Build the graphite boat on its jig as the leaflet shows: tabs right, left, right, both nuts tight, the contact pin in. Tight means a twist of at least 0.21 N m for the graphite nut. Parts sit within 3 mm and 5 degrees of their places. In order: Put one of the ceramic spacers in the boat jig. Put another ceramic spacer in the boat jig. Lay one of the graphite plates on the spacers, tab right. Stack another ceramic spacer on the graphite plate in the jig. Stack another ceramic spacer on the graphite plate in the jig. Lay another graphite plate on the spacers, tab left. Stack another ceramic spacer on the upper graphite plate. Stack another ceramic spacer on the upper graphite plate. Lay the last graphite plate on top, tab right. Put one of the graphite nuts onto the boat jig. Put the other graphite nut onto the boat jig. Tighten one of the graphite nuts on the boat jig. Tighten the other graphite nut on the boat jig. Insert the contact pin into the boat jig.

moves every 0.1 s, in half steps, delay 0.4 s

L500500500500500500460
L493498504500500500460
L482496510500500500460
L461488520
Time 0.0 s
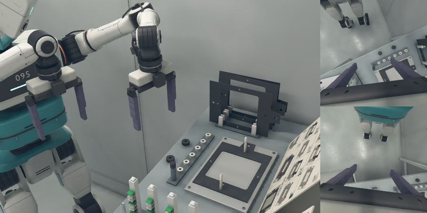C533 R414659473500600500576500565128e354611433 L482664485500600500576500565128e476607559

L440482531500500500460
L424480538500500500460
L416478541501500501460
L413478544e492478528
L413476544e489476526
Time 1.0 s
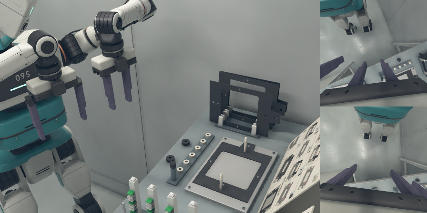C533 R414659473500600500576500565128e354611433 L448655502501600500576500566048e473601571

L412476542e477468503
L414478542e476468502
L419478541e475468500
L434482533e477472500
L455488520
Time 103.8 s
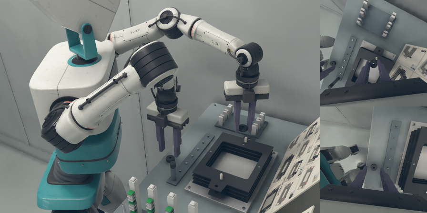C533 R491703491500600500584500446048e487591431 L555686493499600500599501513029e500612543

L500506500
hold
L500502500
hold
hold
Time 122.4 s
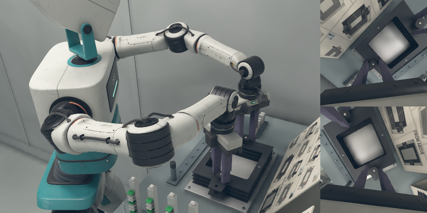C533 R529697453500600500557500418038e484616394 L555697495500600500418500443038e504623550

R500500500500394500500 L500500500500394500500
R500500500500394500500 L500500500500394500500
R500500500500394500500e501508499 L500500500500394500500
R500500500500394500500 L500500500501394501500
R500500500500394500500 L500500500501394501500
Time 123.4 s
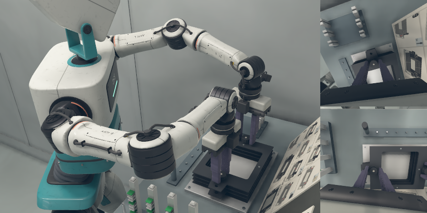C533 R529697453500600500548500588038e484623392 L555697495500600500588500452038e503618547

R500500500499456499500 L500500500500456500500
R500500500500480500500 L500500500500480500500
R500500500500494500500
L500500500500498500500
hold
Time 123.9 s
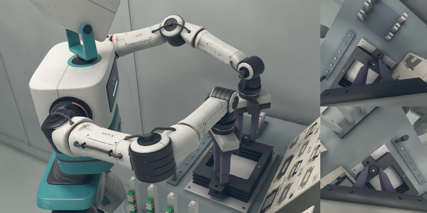C533 R529697453500600500470500595038e485624392 L555697495500600500595500530038e502616546

hold
hold
hold
R500500503500526500500 L499498499500528500500
R500500503500558500500 L499498499500560500500
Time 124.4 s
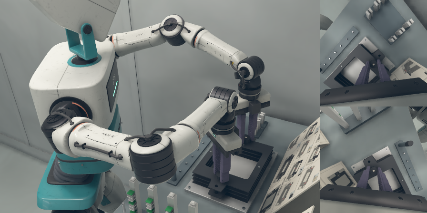C533 R529697452500600500465500594028e485624392 L556697495500600500593500536027e502616546

R500500503500582500500 L499498499499582501500
R499500501500598500500e500490503 L497500500499598501500
R499500501500606500500 L497500500500606500500
R499502501501608501500e499490501 L497500500500606500500
R499502501501606501500 L497500500500606500500
R500502500500606500500 L497500500500606500500
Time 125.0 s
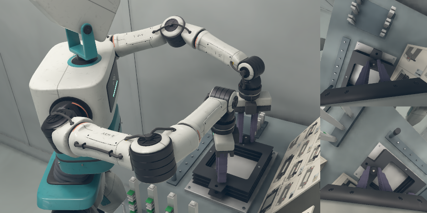C533 R529697452500600500531500595028e485623392 L556697495500600500595500468027e502618547

R500502500500606500500e500486506 L499500501500606500500
R500502500500606500500 L499500501499608501500
R499502501500606500500 L497500500500608500500
R499502501500606500500 L497500500500606500500
R499502501500606500500 L497500500501606501500
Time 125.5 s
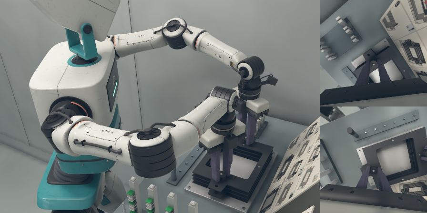C533 R529697452500600500597500524028e484620393 L556697495500600500524500403027e503620548

R499500501500606500500e497486503 L497498500501606501500
R499500501500606500500 L497498500500606500500
R499502501500606500500 L497500500500606500500
R499502501500606500500e497486503 L499500499500606500500
R499502501500606500500 L499500499500606500500
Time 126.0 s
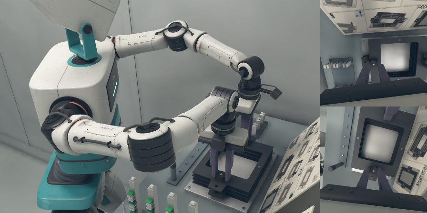C533 R529697452500600500572500430028e484617394 L556697495500600500430500428027e504623550

R499502501500606500500 L499500499500606500500
R499502501500606500500 L497500500500606500500
R499502501500606500500e497482506 L497500500500606500500
R497502503500606500500 L497500500500606500500
R497502503500606500500 L497500500500606500500
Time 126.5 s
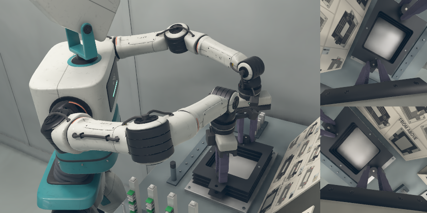C533 R529697452500600500489500401028e484614395 L556697495500600500401500511027e505625550

R497502503500606500500 L497498500500606500500
R497502503500606500500e497480511 L497498500500608500500
R499502501500602500500 L497498500501604501500e499500496
R499502501500588500500 L497500500501588501500
R499502501500570500510 L497500500500570500511
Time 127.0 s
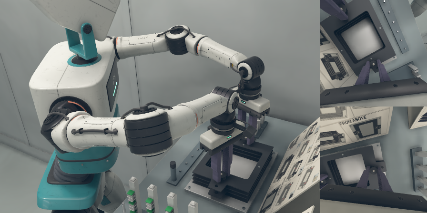C533 R529697452500600500410500457028e483610396 L556697495500600500456500590027e505627551

R500502503500544500500 L497498500500544500500
R500500503500520500500 L497498500501520501500
L497498500501508501500
R499500501501500499500
hold
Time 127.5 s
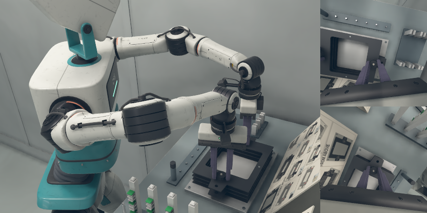C533 R529697452500600500404500529028e483605399 L556697495500600500528500596027e505628551

hold
hold
hold
R500500500500472500500 L501502501500472500500
R500502500500442500500 L500502500500440500500
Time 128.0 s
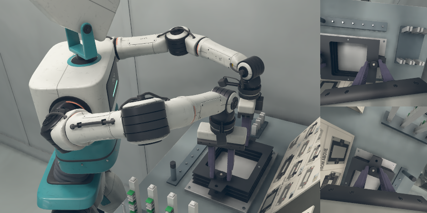C533 R529697452500600500405500531038e482605398 L555697495500600500532500595038e505628551

R500502500500418500500 L500500500500418500500
R501500501500402500500 L500498500500402500500
R500500500500396500500 L500500500500394500500
R500500500500394500500e501512496 L500500500500394500500
R500500500499394499500 L500500500500394500500e497488497
R500498500499394499500 L500500500500394500500
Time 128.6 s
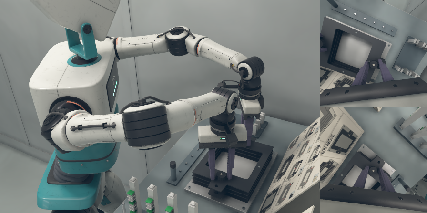C533 R529697453500600500404500474038e483609397 L555697495500600500474500596038e505627551

R500500500500394500500 L500500500500394500500
R500502500500394500500 L501500499500394500500
R500500500500394500500 L501500499500394500500
R500500500500394500500e501508496 L500500500500394500500
R500500500500394500500 L500500500500394500500
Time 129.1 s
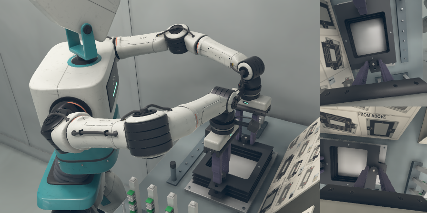C533 R529697453500600500471500404038e483613395 L555697495500600500404500529038e505625550

R500500500500394500500 L500500500500394500500
R500500500500394500500 L500500500500394500500
R500500500500394500500 L500500500501394499500
R500500500500394500500e500508497 L500500500501394499500
R500500500500394500500 L499500499500394500500
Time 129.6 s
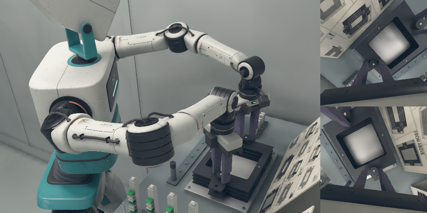C533 R529697453500600500566500425038e484617394 L555697495500600500425500434038e504624549

R500500500500394500500 L500500500500394500500
R500500500500394500500e503508500 L500500500500394500500e496486493
R500500500500394500500 L500500500500394500500
R500500500500394500500 L499500501500394500500
R500502500499394501500 L500500500500394500500
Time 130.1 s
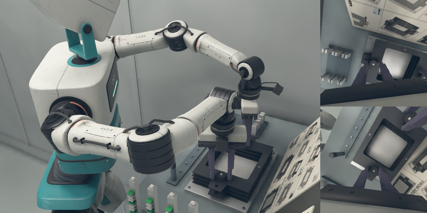C533 R529697453500600500600500506038e484620392 L555697495500600500506500400038e504622549

R500500500499394499500e501502501 L500500500500394500500
R500500500500394500500 L500500500500394500500
R500500500500398500500 L500500500500398500500
R500502500500412500500 L500500500500412500500
R500500500500430500479 L500500500500430500479
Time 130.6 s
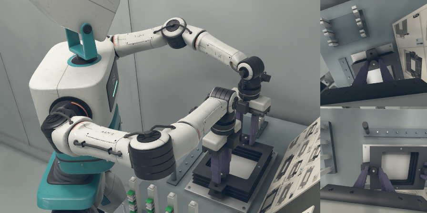C533 R529697453500600500538500592038e485622392 L556697495500600500592500462038e503618547

R500500500500456500500 L500500500500456500500
R500500500500480500500 L500500500501480501500
hold
R500500503500498500500 L497500500500498500500
hold
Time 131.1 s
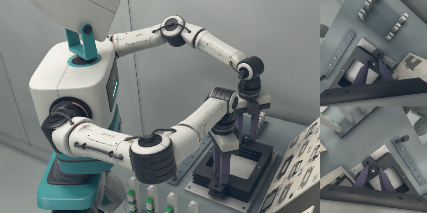C533 R529697453500600500467500594032e485625392 L555697495501600500594500533038e502617546

hold
hold
hold
R500500503500528500500e500490503 L497500500500530500500
R500500503500558500500 L497500500500560500500
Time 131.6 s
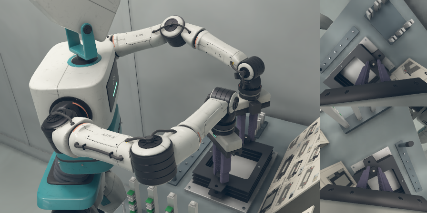C533 R529697452500600500464500593029e485625392 L556697495500600500593500537028e502617546

R500500503500584500500 L497500500499582501500
R500500503500600500500 L497500500499600501500
R500500503500606500500 L497500500500608500500
R500500500500608500500e499484504 L497500500500608500500
R500500500500608500500 L497500500500608500500
R500500500500608500500 L499500501500608500500
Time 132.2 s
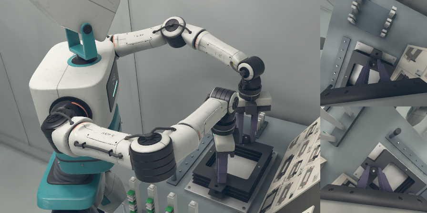C533 R529697452500600500521500598029e485623392 L556697495500600500598500479028e503619547

R500500500500606500500 L499500501500608500500
R500500500500606500500 L499500501499608501500e501504504
R500500500500606500500 L499500501500608503500
R499500501500606500500e499486504 L499500501500608500500
R499500501500606500500 L499500501500608500500
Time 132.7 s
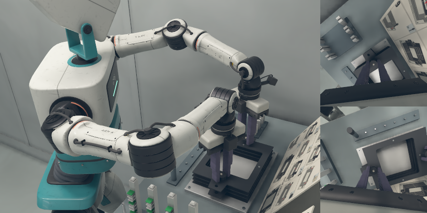C533 R529697453500600500597500524029e484620393 L556697495500600500525500403028e504621549

R499500501500606500500 L500500500500606500500
R497500500500606500500e499486504 L499500499500606500500
R497500500500606500500 L499500499500606500500
R499500501500606500500 L499500499500606500500
R499500501500608500500 L499500499500606500500
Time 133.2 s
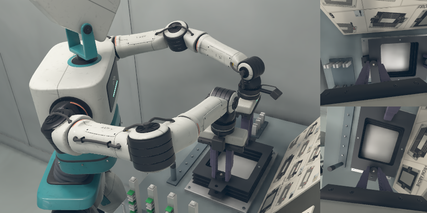C533 R529697452500600500572500430029e484618393 L556697495500600500430500428028e504623549

R499500501500608500500e497484506 L499500499500608500500
R499500501500606500500 L499500499499608501500
R497500503500606500500 L499500499499606501500
R497500503500606500500e497482506 L497500500500606500500
R497500503500606500500 L497500500500606500500
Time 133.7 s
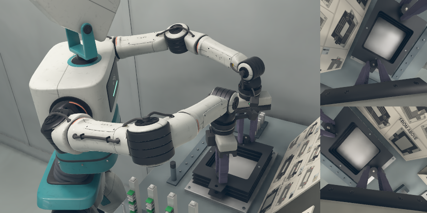C533 R529697452500600500488500401029e484614395 L556697495500600500401500511028e505625550

R497500503501606499500 L497500500499606501500
R497500503501606499500 L497500500499606501500
R497500503500602500500e496478510 L497500500500604500500
R499500501500588500500 L497500500500590500500
R499500501500570500510 L497500500500570500510
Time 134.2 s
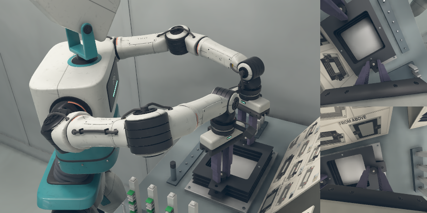C533 R529697452500600500410500457029e483610396 L556697495500600500457500590028e505627551

R500500503500544500500 L497500500501544501500
R500500503500520500500 L497500500501520501500
hold
R499500501500502500500 L497500500500502500500
L501500501500500500500
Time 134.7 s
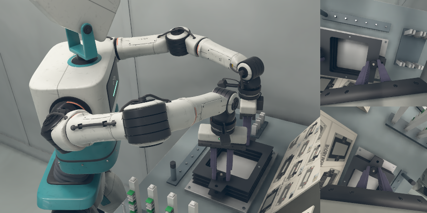C533 R529697452500600500404500529029e483606398 L556697495500600500529500596028e505628551

hold
L500500500
hold
hold
hold
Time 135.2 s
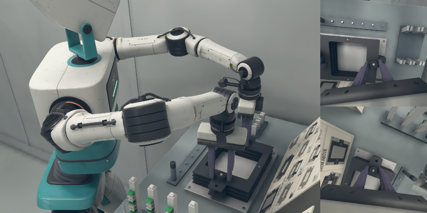C533 R529697453500600500405500532039e483606399 L555697495500600500532500595038e505629551

R500500500500472500500 L500500500500472500500
R500500500500440500500 L500500500500442500500
R500500500500418500500 L500500500500418500500e499490499
R500500500500402500500 L500500500500402500500
R500500500500396500500 L500500500500396500500
R500500500500394500500 L500500500500394500500
R500500500500394500500e500512494 L500500500500394500500
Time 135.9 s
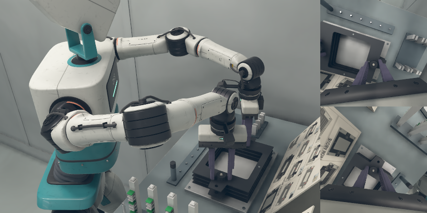C533 R529697453500600500400500494039e483608397 L555697495500600500493500600038e505628551

R500500500500394500500 L500500500500394500500
R500500500500394500500 L500500500500394500500
R500500500500394500500 L500498500500394500500e497488500
R500500500500394500500 L500500500500394500500
R500500500500394500500 L501500499500394500500
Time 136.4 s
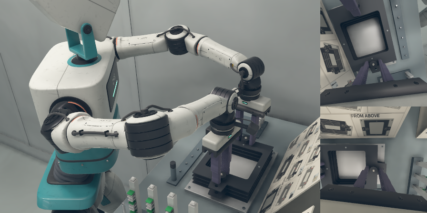C533 R529697453500600500452500412039e484612395 L555698495500600500412500548038e505626550

R500502500500394500500e501512496 L500500500500394500500
R501500499500394500500 L500500500500394500500
R500500500500394500500 L500500500500394500500
R500500500500394500500e501508499 L500500500500394500500
R501500501500394500500 L500500500501394499500
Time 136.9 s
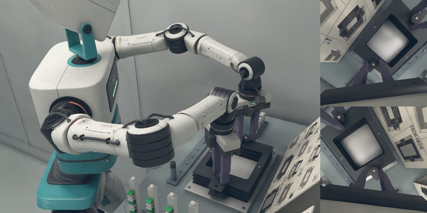C533 R529697453500600500549500413039e484617394 L555697495500600500413500451038e504624549

R500500500500394500500 L500500500501394499500
R500500500500394500500 L499500499500394500500e496484493
R500500500500394500500 L500500500500394500500
R500500500500394500500e501502501 L500498500500394500500
R500500500499394501500 L500500500500394500500
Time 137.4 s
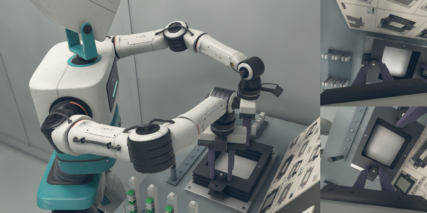C533 R529697452500600500600500506039e484620393 L555697495500600500506500400038e504622549

R500500500500394500500 L500500500500394500500
R500502500500394500500 L500500500500394500500
R500500500500394500500 L500500500500394500500
R500500500500398500500e503502503 L500500500500398500500
R500500500499412499500 L500500500500412500500
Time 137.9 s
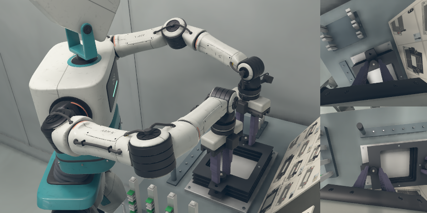C533 R529697453500600500557500582039e485622392 L555697495500600500582500443038e503619548

R500500500499430499478 L500500500500430500479
R500500500500456500500 L500500500501456501500
R500500500500480500500 L500500500501480501500
R500500500500494500500 L499502501500494500500
L500500500
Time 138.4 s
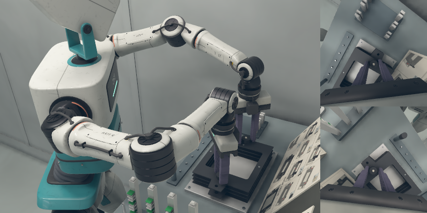C533 R529697453500600500469500595039e485624392 L555697495500600500595500530038e502617546

hold
hold
hold
hold
hold
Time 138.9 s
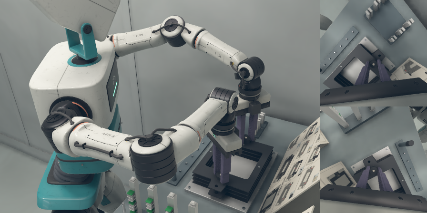C533 R529697452500600500465500594029e485624392 L556697495500600500593500535028e502617546

R499500501500528500500 L497500500499528501500
R499500501500560500500 L497500500499560501500
R499500501500586500500 L497500500500586500500
R499500501500600500500e499490501 L497500500500602500500
R499500501500606500500 L497500500500608500500
R499500501500608500500 L497500500500608500500
R499500501500610500500e499490501 L497500500500608500500
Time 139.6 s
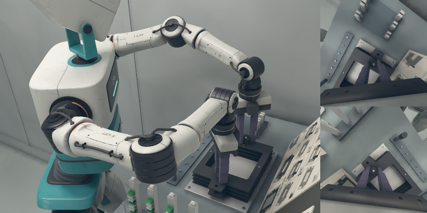C533 R529697452500600500504500600029e485624392 L556697495500600500600500496028e502618547

R499500501500608500500 L497500500500610500500
R499500501501608499500 L497500500500610500500
R499500501501608499500e497486503 L497500500501608501500
R499500501500608500500 L497500500501608501500
R499500501501608499500 L497500500500610500500
